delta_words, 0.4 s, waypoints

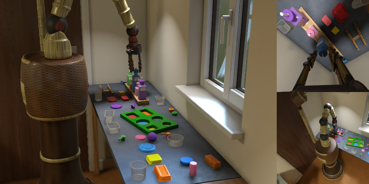R -20 658 2475, 7 98 17, -91 0 42, 46. Camera 1633, 0 32 95, 100 0 0

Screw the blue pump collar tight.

R down 4 away 3 tipnear 7 ccw 3 tipleft 3
